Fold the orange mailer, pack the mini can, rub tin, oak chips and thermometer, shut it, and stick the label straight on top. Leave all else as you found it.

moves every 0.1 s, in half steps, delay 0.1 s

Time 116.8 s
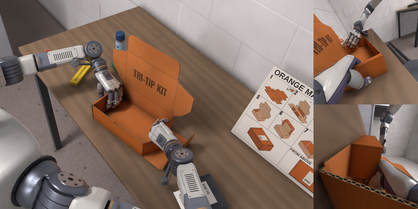C546 R523728436528551581412481543000t509542622i521552625m505554624r487555623l472550609e539681311 L466733469498593465426522564005t518465624i521445624m504445624r488442620l473440609e379694470

Lt500480492l500502500
Li500507497m500501499
L501510501t500480493
R497512503501498499500 Lt500481493
R497518503503496497500 Ll500501500
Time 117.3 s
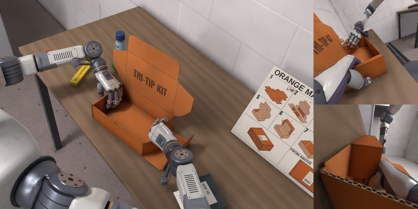C546 R523728436528550582412481543000t509542622i521552625m505554624r487555623l472550609e539682311 L466733469497593464426523563005t517466624i521446624m504445623r488442620l472441610e379694470

R497522503504496496500
R496528502507496495500
R497530500507496495500 Ll500502499
R497530500505496494500
Lt501481493
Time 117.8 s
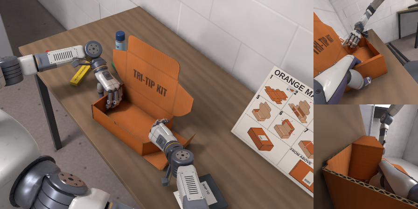C546 R523728436527549583411481541000t509542622i521552625m505554624r487555623l472550609e538683311 L466733469497593464426523563005t517466624i521446624m504445623r488442620l472442609e379694470

Ll500500501
Ll500499500
L501512501492494500500t501482494i499506498m501500500l501500500
L501522496482486505500t500485495i500505498m500499500l501502500
L504534490473480508500t500486496i500504499m500499501r500499501l501500500
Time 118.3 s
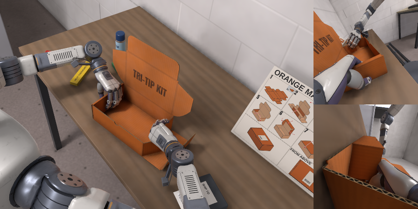C546 R523729436528550582411481541000t509542622i521552625m505554624r487555623l472550609e539682311 L466733469498593463426523563006t517466624i520446624m504445623r488442620l472441609e379694470

L502544491475480510500t500486496i500501500m500498501l501501500
L500554494480486506500t501484496l501502499
L500558497i500498500r500501500l501501500
L500560497t502483496m500499500
Li500499500
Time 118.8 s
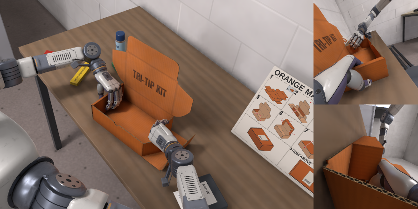C546 R522728436528550582411482541000t509542622i521552625m505554624r487555623l472550609e539682311 L467733467500591459422526558012t515472625i521448623m504443624r488442621l472441609e379696469

L499556499t501483496
hold
Lt500483496
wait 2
L499556499t500485496i500499500m500499500
Lt500490498i500495501m500496501r500497500l500497500
L497558497t499496499i500490502m500494501r500494500
L497560497t499498499i500490502m500494501r500493500l500492500
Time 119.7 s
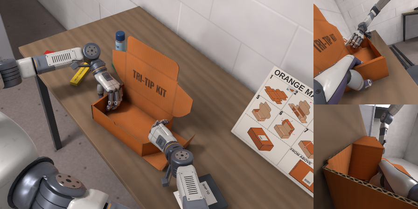C546 R522728435528550582411482541000t509542622i521552625m505554624r487555623l472550609e539682311 L467733467501591460422526557015t516473625i521446624m504441624r488442621l472441610e379696469

Lt499496499l501493499
Ll501495499
L494558500t498493499l502496499
Lt498491499
Lt498490498l503498500
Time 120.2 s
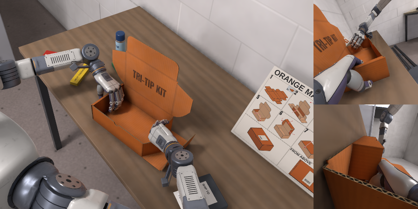C546 R522729435528550582411482541000t509542622i521552625m505554624r487555623l472550609e539682311 L468734467504591459422528556026t516477625i521436626m504436625r488435621l471432609e377697469

L494548500t498492498i500498500m500498500r500498500l503497500
L494532500t498491498
L496516502t498491498e507500498
L496504502t498490498l502499500
L497494503t500490498l501500501
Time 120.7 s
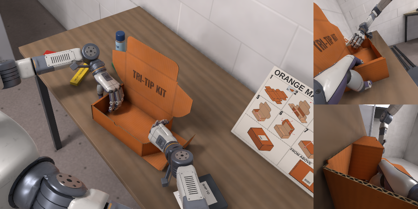C546 R522729435527550582411481541000t509542622i521552625m505554624r487555623l472550609e539682311 L467733467502591458421527555027t514476625i521434626m504434625r488433621l473429609e377696469

L499486504483494506500t501490498
L500484506t503490498l500502501
L502490507t503490498
Lt504489497l501502500
L502500507496496499500t504489497l500502500
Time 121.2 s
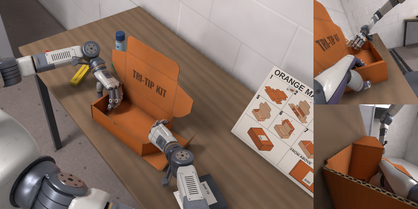C546 R522729435527550582411481541000t509542622i521552625m505554624r487555623l472550609e539682310 L466730466498588452420527553026t512475625i521434626m504434625r488433621l474429610e378695470

Lt505489497
Lt505489498l498503500
Lt505489498l499502499
R496528510 Lt505488498l499502499
Ll499502499
Re492530503 Ll498502500
R498528509
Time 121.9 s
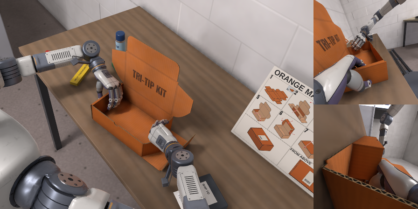C546 R522729436527549583410481540000t509542622i521552625m505554624r487555623l472550609e539683310 L466730467498588452420528553025t514474624i521434626m504434625r488433621l474431609e378695470

Lt505488497
hold
Ll499500501
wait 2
Rt506521491i499487494m500494497r501496498 Lt504495498i500493500m500493500r500493500l499494500
Rt500499500i500499500m500499500r500499500 Lt504496498
Rt500498500i500502500m500502500r500502500l500502500 Lt504497498l499493500
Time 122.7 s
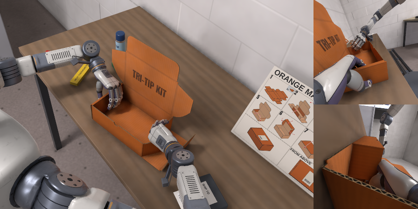C546 R522729436527550583410481540000t509542622i521553626m505554625r487555623l472550609e539682311 L466730467498588452420528553028t516474624i521431626m504430625r488430621l472427610e378695470

R498528509508498494500t500496500i500504500m500504500r500504500l500505500 Lt503498499
Rt502490501i500516501m500511500r500511499l500513500 Lt501499499l500498500
Rt505482501i500517499m500516500r501515499l500521500 Lt501500500
Rt505486501i500513499m499511500l500517500 Lt500501500
Rt504492501i500504499r501506500 Lt499501500l500501499
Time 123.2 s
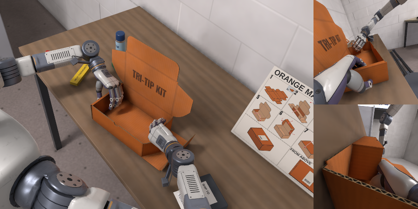C546 R522729435526551582411481540025t512528623i521568626m505567625r487567622l472566610e539681311 L466729467499587451420528552033t518475623i521427626m504427625r488426621l472422609e377695470

Rt502499501m499501501r500501500l501504500 Lt498502500l501502499
Lt498503501
R498518509508500491500 L503492503t498503501l500502500
R496508507503502494500 L503468500500498497500
R495494509498504496500 L503446497507498495500t499501500
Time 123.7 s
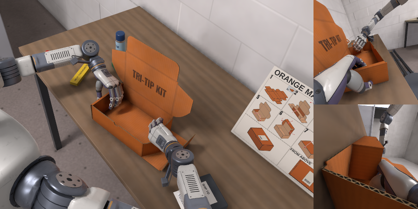C546 R522729435527552581411482542031t515524624i521570625m504570626r487571622l473573610e539680311 L466728467500587451419529552037t516478624i521427626m504427625r488426621l473424609e377695470

R493480510496506499500 L503438494520502494500
R495470509493506502500 L503438494529504495500e479460516
R497466503487506505500 L505446491531504493500e488460516
R501466499485504508500e512430519 L512466487524502495500e496472510
R504466498481504509500e509430519 L521482484518502498500
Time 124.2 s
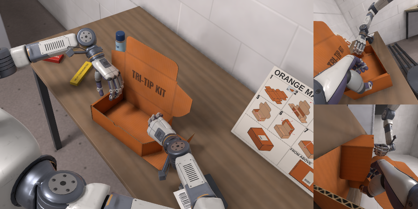C546 R521724436529560575413483547031t515524624i521570625m504570626r487571622l473573610e542669315 L467715466504595468421522558037t515479624i521427626m504427625r488426621l472425609e373688473

R504468498479504511500e505432521 L525488482515502498500e510490501
R504468498478504512500e502432521 L523488481515502498500e511488502
R506468497477504514500e499440518 L523492478517502496500e511488502
R515470478464506519500e496446510 L537504469518500498500
R526472456449508523500e495462493 L552522458520500496500
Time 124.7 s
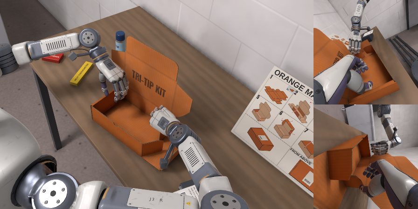C546 R522716435524575562416484552031t515524624i521570625m504570626r487571622l473573610e543653319 L473712462505598482423516561037t515479624i521427626m504427625r488426621l472425609e375685474

R540480436439508528500e497486486 L546550461515500498500
R548490424436508528500e498500490 L529574475510500498500
R548496419433508528500e500504500 L509588490
R543496423435508527500e502500513 L501590496
R528496449455504519500 L499568499
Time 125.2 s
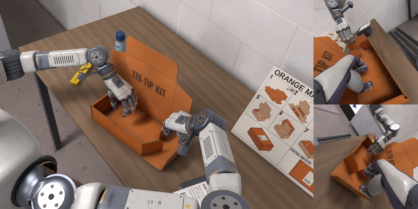C546 R531714416507599515423496563031t515524624i521570625m504570626r487571622l473573610e543649317 L481727456506599491423511562037t515479624i521427626m504427625r488426621l472425609e381689472

R512500478479502511500 L500548497
R501502496 L501532499
L500526500
L500518500
Lt499501501
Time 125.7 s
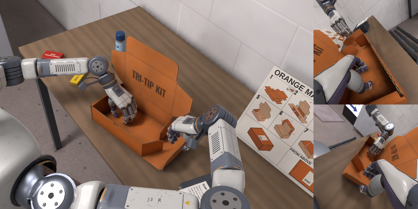C546 R533713411500600501424500565031t515524624i521570625m504570626r487571622l473573610e543649319 L481735456507599491423511562037t516478624i521427626m504427625r488426621l472425609e381694470

L499516499
hold
R501502501
hold
Lt499502501
R503502503
hold
hold
Lt499503500
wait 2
R468502517501500501500
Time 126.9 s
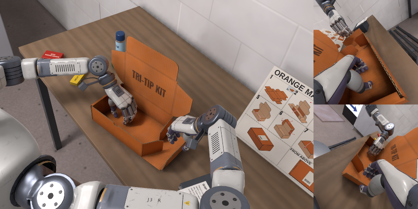C546 R533713411500600501424500565031t515524624i521570625m504570626r487571622l473573610e543649319 L481735455506599491423510562037t515479624i521427626m504427625r488426621l472425609e381694470

R433504531503500503500 Lt499503501
R412506539503500506500e503494527
R421512536503500506500e503494530
R444532525504500504500e502500524
R468550517503500503500 Lt500504501
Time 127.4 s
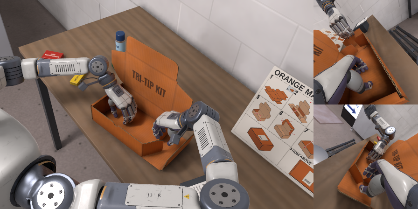C546 R519714417498600503424496565031t515524624i521570625m504570626r487571622l473573610e543648324 L481735455506599491423510562037t515478624i521427626m504427625r488426621l472425609e381694470

R479548516
R476532524
R470514530 Lt500504501
R465506533
R466502534
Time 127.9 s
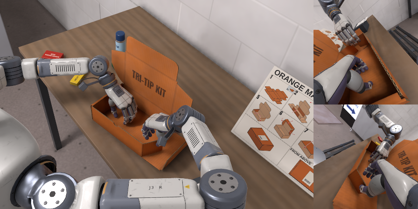C546 R511723422496600504424495565031t515524624i521570625m504570626r487571622l473573610e544649331 L481735455506599492423510562037t515479625i521427626m504427625r488426621l472425609e381694470

R470498530e497486533
R492478509e497484506 Lt499504500
R518456487e498482476
R544450470500500500500
R559460465499500499500 Lt499505501
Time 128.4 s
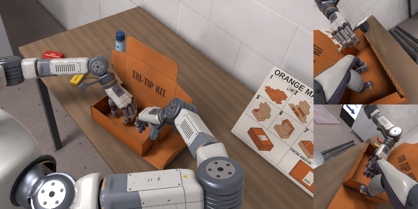C546 R507719426497600504424495565031t515524624i521570625m504570626r487571622l473573610e544646335 L481735455506599491423510562037t515479624i521427626m504427625r488426621l472425609e381694470

R575478460497500497500
R587494458496500496500e498508455
R596502455496500496500e497506459
R590504458496500496500
R560502473
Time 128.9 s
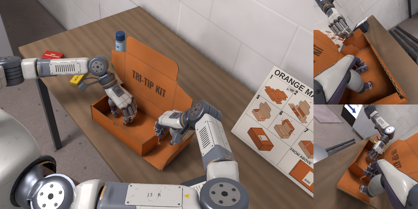C546 R525713415499600502424498565031t515524624i521570625m504570626r487571622l473573610e543647322 L481735455506599491423510562037t515479624i521427626m504427625r488426621l472425609e381694470

R526504489
hold
R500502503499500499500
hold
hold
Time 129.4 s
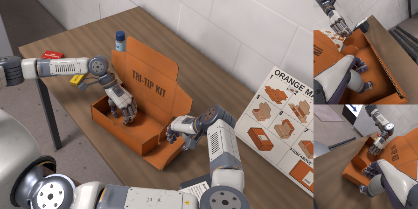C546 R533714411500600501424499565031t515524624i521570625m504570626r487571622l473573610e543648320 L481735455506599491423510562037t515479624i521427626m504427625r488426621l472425609e381694470

R502530504
R502556504
R500572503
R499566504
R499558504e504514517 Lt500505500
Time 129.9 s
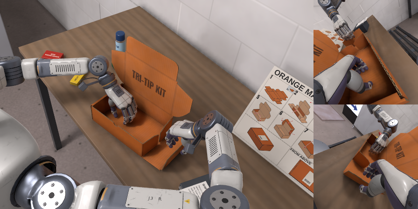C546 R533722412500600501424500565031t515524624i521570625m504570626r487571622l473573610e543651321 L481735455506599491423510562037t515479624i521427626m504427625r488426621l472425609e381694470

R502550504e502508515
R503532503
hold
R500502503
hold
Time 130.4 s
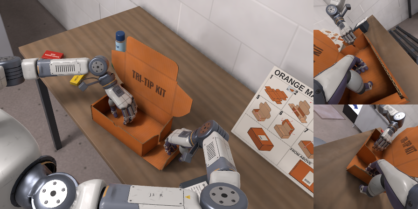C546 R533732412500600501424500565031t515524624i521570625m504570626r487571622l473573610e544653324 L481735455506599491423510562038t515480624i521427626m504427625r488426621l472425609e381694470

hold
Rt500506500i500495500m500494500r500495500l500496500 Lt499504501
hold
Ri500495500m500494500r500495500 Lt499504502
Rt500505500i500495500m500494500r500495500l500495499
Rt500504500i500495500m500494500r500495500l500494499
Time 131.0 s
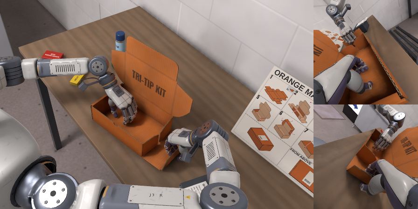C546 R532731412501600501424500565020t515529624i521565625m504564626r487565622l473569610e544653324 L481735455506599491423510562038t515479624i521427626m504427625r488426621l472425609e381694470

Rt500504500i500495500m500494500r500495500l500495500
Rt500504500i500495500m500494499r500494500l500496500
Rt500504500i500495500m500494500r500494500l500496500
Rt500505500i500495500m500494500r500494500l500495500 Lt500505500
Rt500505500i500495500m500500499r500494500l500495500
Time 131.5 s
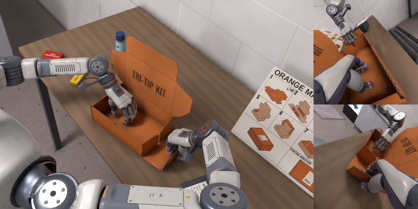C546 R532731412501600501424500565006t515535625i521557626m504555626r487557622l472561609e544653324 L481735455506599491423510562037t515479625i521427626m504427625r488426621l472425609e381694470

Rt500505500i500495500m500501499r500495500l500495500
R501502501t500506498i500497499m500496499r500494500l500491500
Rt502518493i499491496m500492498r501496498
Rt504530485i499485492m501489496r501494497
Rt504533482i499483492m501490495r501493497
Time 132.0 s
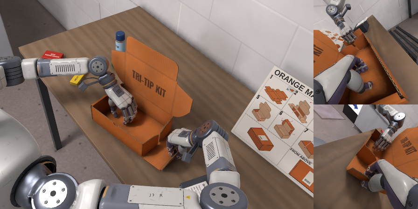C546 R532731412501600501424500565000t515539624i521553625m503553626r487552622l472551609e544653324 L481735455506599491423510562037t515479624i521427626m504427625r488426621l472425609e381694470

Rt504533483m501489495r501494497l500499500
hold
Rr502493497
Rr501494497
R503498503499502499500l501498499
R496482507493502493500e500494506 Lt500506501
R489462515488502486500e499482510
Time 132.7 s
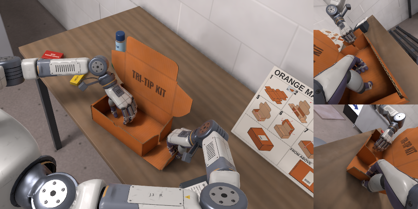C546 R532731412500600501424500564000t514540624i517552624m503552626r487552622l472549609e544653324 L481735455506599491423510562037t515479624i521427626m504427625r488426621l472425609e381694470

R480448522484502482500
R473442527482502481500
R466442534484502479500
R459446539484502479500
R454456542484502479500m502489494r501495498l500499500 Lt499505500
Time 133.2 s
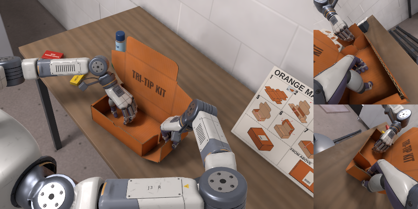C546 R527720416514598489425518564000t514539624i517551624m503552626r487552622l472549609e543646331 L481735455506599491423510562038t515480624i521427626m504427625r488426621l472425609e381694470

R452466543482502481500
R455476543484502482500e479454579
R458482540487502485500e476458573 Lt499504501
R463490534490502488500
R469496528491502489500
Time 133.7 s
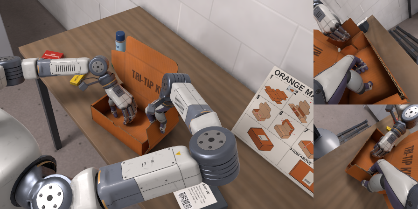C546 R517712425529592476429538560000t515539624i517551624m505552626r487552622l472550610e539635349 L481735455506599491423510562038t515480624i521427626m504427625r488426621l472425609e381694470

R481498521
hold
Lt499504501
hold
hold
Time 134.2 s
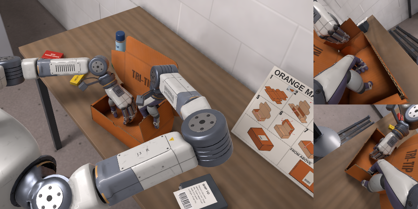C546 R513711429534590472432544558000t515539624i517551624m505552626r487552622l472550610e536632356 L481735455506599491423510562038t515480624i521427626m504427625r488426621l472425609e381694470

hold
R500502503t501517493i502491496m500494497r501497499
Rt500501500i500500501m500499500r500499500l500499500 Lt499503501
R500500503t500498500i499502500m500502500r500502500l500503500
Rt500496500i499504500m500504500r500505500l501502499
Rt500491499i499514501m500508499r499512500l500514500
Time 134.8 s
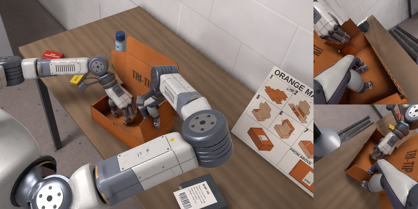C546 R513711429534590472432544558001t514537625i517552625m505553626r487552622l472551610e536632356 L481735455506599491423510562038t515479625i521427626m504427625r488426621l472425609e381694470

Rt501478499i500519501m500519500r500522500l501529499
Rt501469498i501522501m500523500r500525499l500531499
Rt501471497i501519500m499516500l501520499 Lt499504500
Rt500489499i503514500m499512499r501511499l500509499
Rt499503501
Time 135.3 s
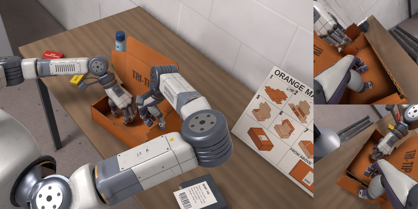C546 R512711429534590472432544559054t516506624i518575626m505577626r487579622l472583609e536632356 L481735455506599491423510562037t515479625i521427626m504427625r488426621l472425609e381694470

Rl500501500
Rt500506501i501501500m500502500
R501484501504500504500 Lt500504501
R500452500513500515500i501500500
R504432496522498526500e520508431
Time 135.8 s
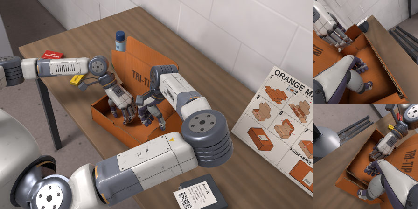C546 R512710429533590473432543559058t515509624i520583625m504583625r488583621l472586609e536632356 L481735455506599491423510562037t515479624i521427626m504427625r488426621l472425609e381694470

R511436485528498534500t500501500e525522411
R522460476533500541500e528546395
R534486469539500549500e528574384
R544506461543500553500e519588382
R548516457545500555500e508588388
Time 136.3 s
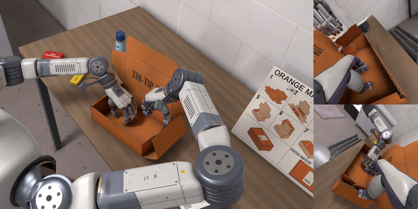C546 R514698425505600497424506565057t515511624i521583626m504583625r488583621l472586609e542640334 L481735455506599491423510562037t515479624i521427626m504427625r488426621l472425609e381694470

R549524455545500555500
R555536455545500555500
R551544460539500546500
R538542473530500533500e492560473
R523536483521498522500e494562486
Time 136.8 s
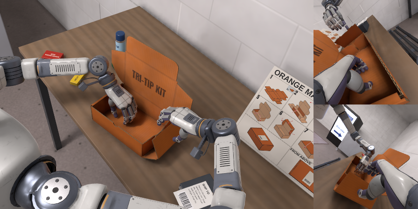C546 R525704416463587532434450556057t515511624i521583626m504583625r488583621l472586609e542659312 L481735455506599491423510562038t515479624i521427626m504427625r488426621l472425609e381694470

R518534489515498516500e491570489
R519536488512500516500e490570493
R518556487511500515500e487570496
R514574491509500514500e486570503
R503574500509500511500e488562510
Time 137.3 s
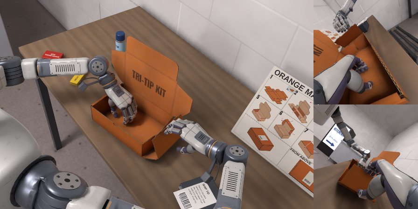C546 R529712412450574544443433548057t515511624i521583626m504583625r488583621l472586609e540675310 L481735455506599491423510562037t515479624i521427626m504427625r488426621l472425609e381694470

R491560510506500508500e491550516 Lt500503500
R478530521503500506500e494536516
R469508531502500504500e492530512
R462492536501500501500e493526510
R459488536e493524510
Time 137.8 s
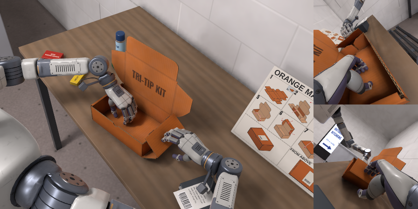C546 R526723414445568548448427544057t515511624i521583625m504583625r488583621l472586609e538687313 L481735455506599491423510562038t515479624i521427626m504427625r488426621l472425609e381694470

R465482533500500500500e495518506
R469476531e495518509 Lt499503501
R471478528496500496500e496516507
R467484530493500490500e498512511
R467494530488500486500e502502515
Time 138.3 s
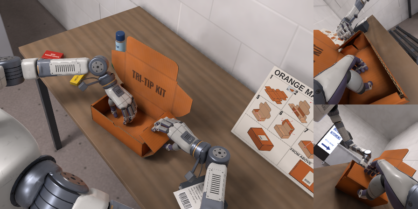C546 R518718422445569547447428544058t515510624i521583625m504583625r488583621l472586609e536691315 L481735455506599491423510562037t515479624i521427626m504427625r488426621l472425609e381694470

R470500530487500485500
R473506527485500484500
R474508525487500485500
R482508519491500489500
Lt500502501
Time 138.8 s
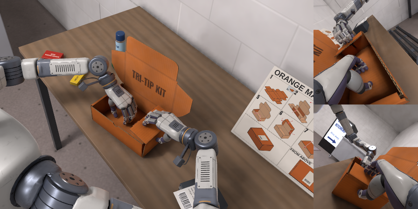C546 R511718428455580539439440552058t515510624i521583625m504583625r488583621l472586609e538690320 L481735455506599491423510562037t515479624i521427626m504427625r488426621l472425609e381694470

Rt500502500
hold
R500502503
R500506503494500497500t500501500i500489500m500489500r500489500l500489500
R502512507483500492500i500488500m500488500r500488500l500487500
R503520508473498491500i500488500m500492500r500488500l500488500
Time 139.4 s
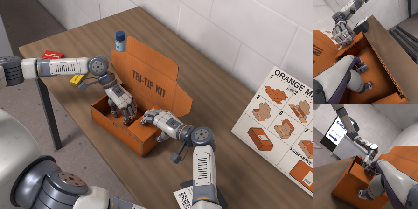C546 R510719429457582537437443553056t515510624i521581626m504582625r488582621l472583609e538690321 L481735455506599492423510562037t515479624i521427626m504427625r488426621l472425609e381694470

R505522510468498490500t500505500i500502500m500504500r500499500l500499500
R505524507467498494500t500510500i500503500l500503500 Lt500503501
R506524505469498498500i500505500m500504500
R507526504471498505500t500509499i500497499m500496499r500499500l500498500
R510528504472498507500t500507499i500495499m500494499r500499500l500496500
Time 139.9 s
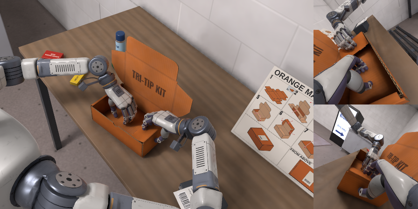C546 R511724429462591515433462564046t515517624i521575626m504579625r488575621l473576609e540688329 L481735455506599492423510562037t515479624i521427626m504427625r488426621l472425609e381694470

R510530504473498508500l500495500
R511530502475498512500t500504500i500497500m500497500
R507530498479498511500t500505500i500497500m500497500l500499500
R501532496485496502500t500506500i500496500m500497500
R497530494490496493500t500507499i500495500m500496500r500499500e502496513 Lt500504501
